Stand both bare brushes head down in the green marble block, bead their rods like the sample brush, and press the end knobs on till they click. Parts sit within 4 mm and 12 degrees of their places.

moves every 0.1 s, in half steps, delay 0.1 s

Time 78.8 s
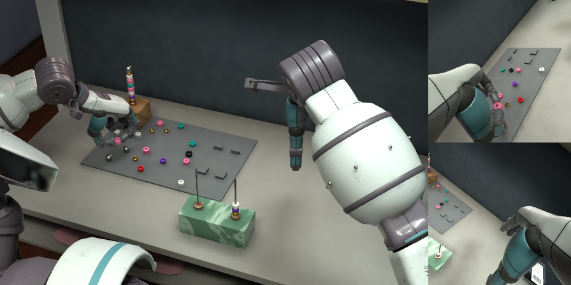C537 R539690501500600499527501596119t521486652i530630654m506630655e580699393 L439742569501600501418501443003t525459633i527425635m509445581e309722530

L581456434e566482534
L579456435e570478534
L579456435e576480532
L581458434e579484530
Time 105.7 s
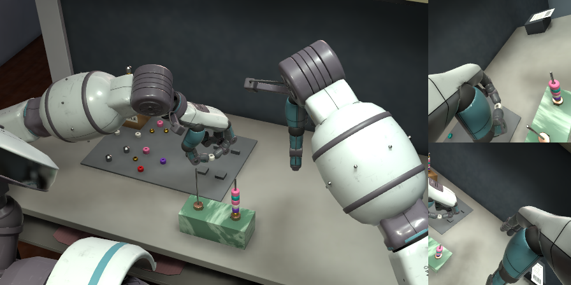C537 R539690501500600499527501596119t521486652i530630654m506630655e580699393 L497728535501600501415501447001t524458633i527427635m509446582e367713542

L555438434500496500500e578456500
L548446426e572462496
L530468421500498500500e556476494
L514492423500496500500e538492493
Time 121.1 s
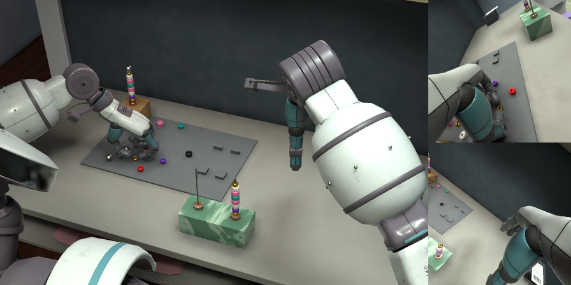C537 R539690501500600499527501596119t521486652i530630654m506630655e580699393 L444764580502600500401502510006t524461633i526423636m509446593e322733531

L500506500
hold
Lt500498500i500502500
L500502500t500495500i501505500
hold
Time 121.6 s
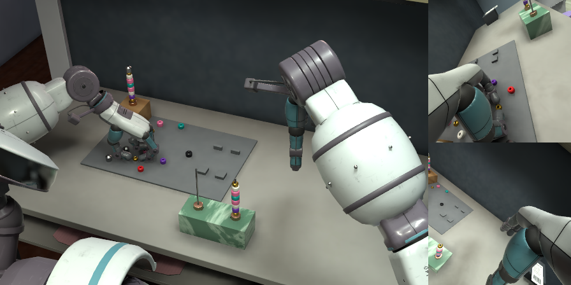C537 R539690501500600499527501596119t521486652i530630654m506630655e580699393 L444765580502600500401502510003t524459633i527425635m509446593e322733531

Lt500496500i501505500
Lt500501500i499500500
Lt500500499i500501499m500500499
Lt500498498i500502498m500501496
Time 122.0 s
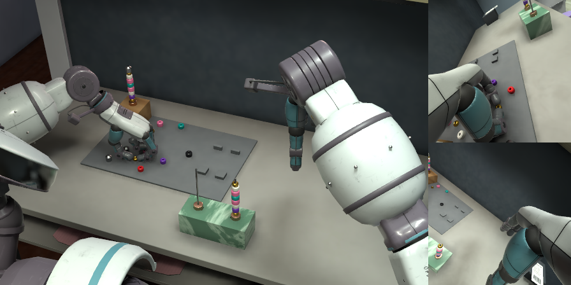C537 R539690501500600499527501596119t521486652i530630654m506630655e580699393 L444765580502600500401502510001t524458633i527427635m509446593e322733531

hold
Li500503499m500500496
Lm500500496
Lm500500496
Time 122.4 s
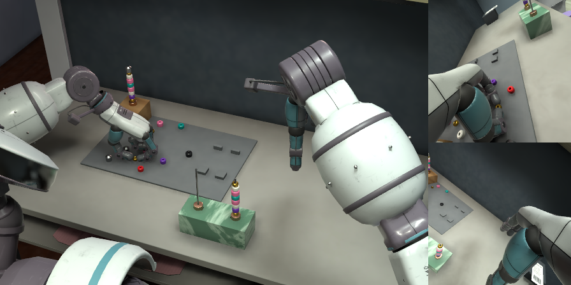C537 R539690501500600499527501596119t521486652i530630654m506630655e580699393 L444765580502600500401502510000t524457632i527428635m509446587e322733531

L500498500t500497499m500500496
L500482500m500500496
L503460497m500499497
L510444487500496500500t501498500
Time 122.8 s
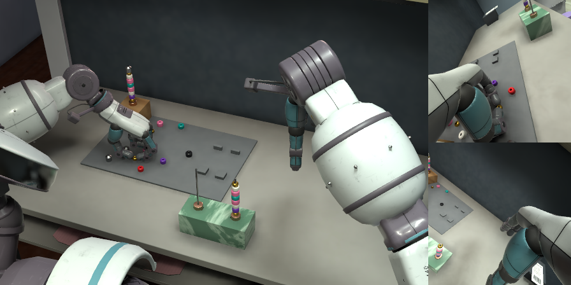C537 R539690501500600499527501596119t521486652i530630654m506630655e580699393 L444761580502600500401502510000t524456632i527429635m509446582e322732532

L519442473500492500500m500498499
L534444451500484500500m500499499
L547446435500478500500i500503499e504478509
L554450426500474500500t500497499e511478511
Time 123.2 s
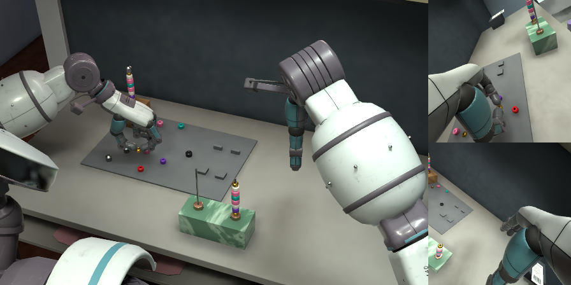C537 R539690501500600499527501596119t521486652i530630654m506630655e580699393 L451749571502600500400502499000t524456633i527429635m509445581e323728533

L556452421500474500500e518482512
L556452421499474498500e527484513
L556452421499474498500e537482515
L557452423499472498500e546478518
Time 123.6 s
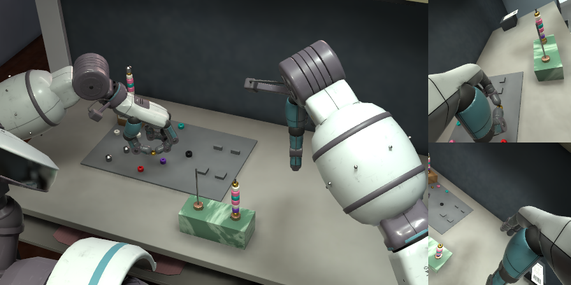C537 R539690501500600499527501596119t521486652i530630654m506630655e580699393 L462739554502600501402502480000t524456633i527429635m509445581e329724536

L557452423500472500500
L555452423500472500500
L555450423500472500500
L555450423500476500500
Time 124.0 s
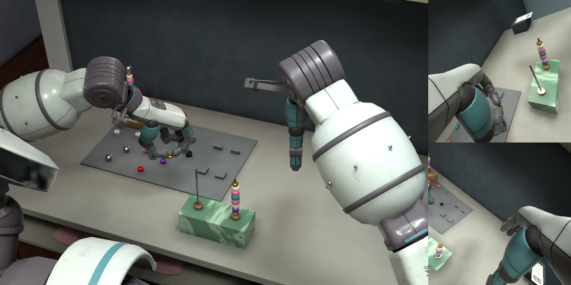C537 R539691501500600499527501596119t521486652i530630654m506630655e580699393 L473729538502600501408502460000t524456633i527429635m509445581e342718540

L555450423500480500500
L551456429500478500500
L544464439500478500500e577460509
L530482457500486500500
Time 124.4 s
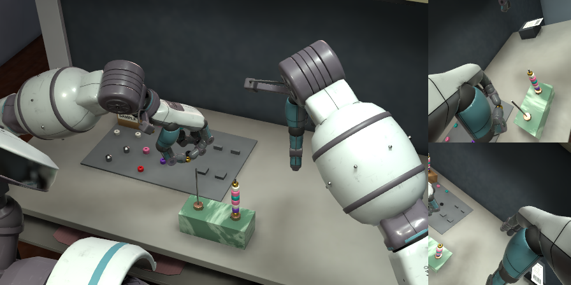C537 R539690501500600499527501596119t521486652i530630654m506630655e580699393 L483720523502600501416502446000t524456633i527429635m509445581e359711543

L517500473500494500500
L506508489
hold
L500500500
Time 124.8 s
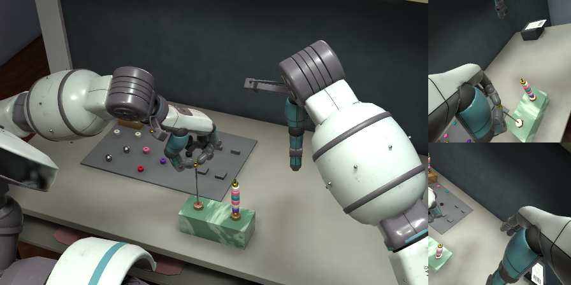C537 R539690501500600499527501596119t521486652i530630654m506630655e580699393 L486720520502600501417502444000t524456633i527429635m509445581e363710543

hold
L500502500
L501506502
L502512504
L502514504
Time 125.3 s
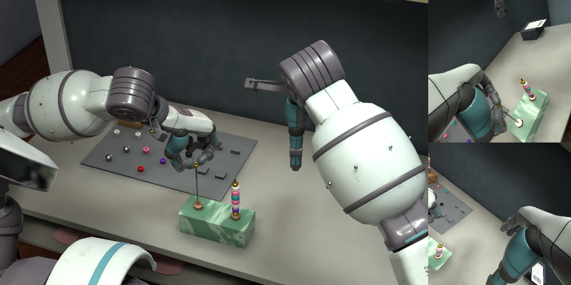C537 R539690501500600499527501596119t521486652i530630654m506630655e580699393 L486721520502600501417502444000t524456633i527429635m509445581e363711543

L501514502
L500518500
L500528500
L500538500
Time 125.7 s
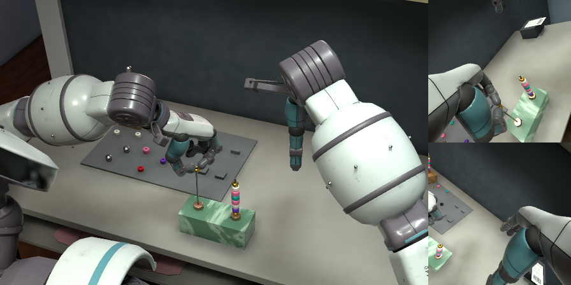C537 R539690501500600499527501596119t521486652i530630654m506630655e580699393 L486725520502600501417502444000t524456633i527429635m509445581e362714542

L500546500
L500550500
L500548500t500498499e490522496
L500538500t500499500i500501500
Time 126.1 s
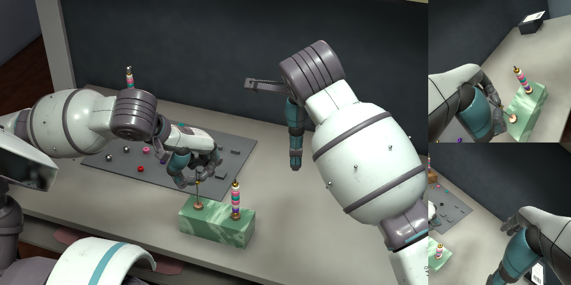C537 R539690501500600499527501596119t521486652i530630654m506630655e580699393 L486735520501600501417502444000t524456633i527429635m509445581e360720541

L500526500t500501500i500499500
L500514500500500500500
Lt500502500i500498500
Lt500504500i499495500m500501505
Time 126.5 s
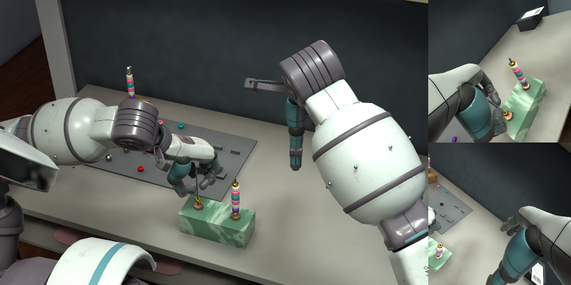C537 R539690501500600499527501596119t521486652i530630654m506630655e580699393 L486739520501600501417502444001t524457633i527428635m509445581e359722541

Lt500504500i499494500m500500507
Lm500501509
Lt500502500m500500507
L500486500
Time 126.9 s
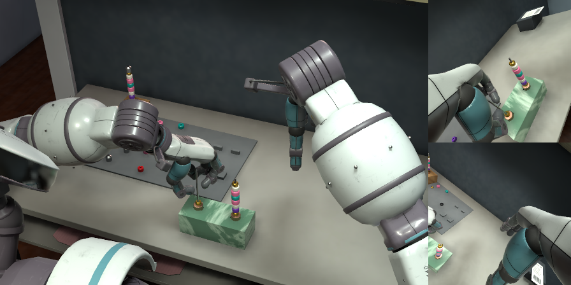C537 R539690501500600499527501596119t521486652i530630654m506630655e580699393 L486739520501600501417502444007t524461633i526422635m509446590e359722541

L500464500
L497438508m500500501
L491424519
L480438541500498500500
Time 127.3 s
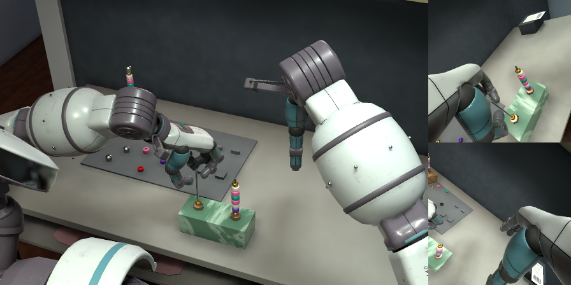C537 R539690501500600499527501596119t521486652i530630654m506630655e580699393 L485728522501600501417502444008t524462633i526422635m509446592e360716542

L470472564500496500500e462478503
L463510582e443500498
L459534588498496501500
L457548591500496500500
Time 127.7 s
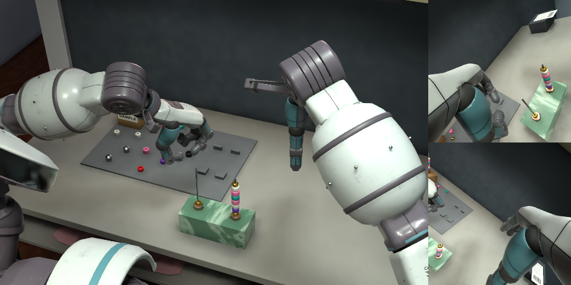C537 R539691501500600499527501596119t521486652i530630654m506630655e580699393 L478727537501600501419501442008t524462633i526422635m509446592e350715542

L457550591500496500500
L459550588500496500500
L460550588502494499500e449520486
L460554588502494499500
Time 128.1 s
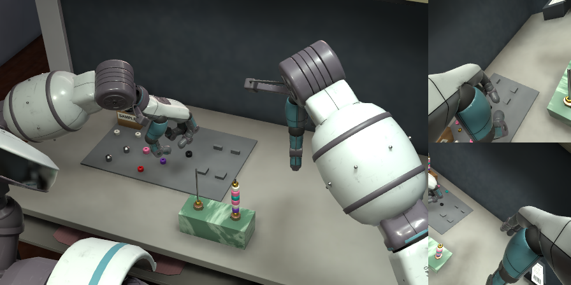C537 R539690501500600499527501596119t521486652i530630654m506630655e580699393 L470738556501600501421501439008t524462633i526422635m509446593e339720539

L460558586502494499500
L462564581
L465570573
L475566554500498500500
